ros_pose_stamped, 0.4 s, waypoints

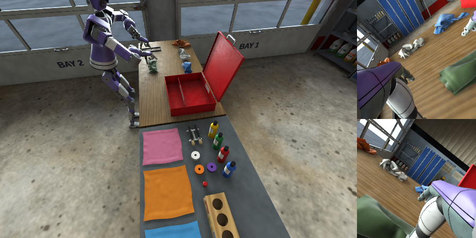R 386 -25 937, 38 0 -93, 93 0 38, 69, tips 15 -12 123, 15 101 125, 6 43 74, -10 40 66. L 337 190 967, 0 0 -100, -100 0 0, 71, tips 15 12 123, 15 -105 124, 6 -43 74, -10 -40 67. Base. Camera 408 -1524 1734, 10 64 -76, 98 -18 -2
right_pose: {position: {x: 0.3861, y: -0.0246, z: 0.9375}, orientation: {x: 0.695, y: 0.693, z: 0.136, w: 0.138}}
right_gripper: {position: 0.0691}
right_thumb: {thumb_x: 0.0148, thumb_y: -0.0119, thumb_z: 0.1231}
right_index: {index_x: 0.0152, index_y: 0.1012, index_z: 0.1251}
right_middle: {middle_x: 0.0058, middle_y: 0.0434, middle_z: 0.0745}
right_ring: {ring_x: -0.0103, ring_y: 0.0404, ring_z: 0.0661}
left_pose: {position: {x: 0.3374, y: 0.1903, z: 0.9673}, orientation: {x: -0.706, y: 0.708, z: -0.001, w: 0.002}}
left_gripper: {position: 0.0715}
left_thumb: {thumb_x: 0.0149, thumb_y: 0.0122, thumb_z: 0.1227}
left_index: {index_x: 0.0154, index_y: -0.1051, index_z: 0.1239}
left_middle: {middle_x: 0.0060, middle_y: -0.0434, middle_z: 0.0742}
left_ring: {ring_x: -0.0102, ring_y: -0.0399, ring_z: 0.0666}
base: {forward: 0.0000, left: 0.0000, turn_left: 0.000}

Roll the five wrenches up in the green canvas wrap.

right_pose: {position: {x: 0.3914, y: -0.0128, z: 0.9188}, orientation: {x: 0.690, y: 0.689, z: 0.155, w: 0.160}}
right_gripper: {position: 0.0694}
right_thumb: {thumb_x: 0.0148, thumb_y: -0.0120, thumb_z: 0.1231}
right_index: {index_x: 0.0150, index_y: 0.1053, index_z: 0.1242}
right_middle: {middle_x: 0.0058, middle_y: 0.0433, middle_z: 0.0744}
right_ring: {ring_x: -0.0103, ring_y: 0.0401, ring_z: 0.0666}
left_pose: {position: {x: 0.3371, y: 0.1904, z: 0.9673}, orientation: {x: -0.706, y: 0.708, z: -0.002, w: 0.002}}
left_gripper: {position: 0.0720}
left_thumb: {thumb_x: 0.0151, thumb_y: 0.0118, thumb_z: 0.1233}
left_index: {index_x: 0.0154, index_y: -0.1059, index_z: 0.1239}
left_middle: {middle_x: 0.0060, middle_y: -0.0434, middle_z: 0.0741}
left_ring: {ring_x: -0.0102, ring_y: -0.0399, ring_z: 0.0665}
base: {forward: -0.0001, left: 0.0001, turn_left: 0.000}
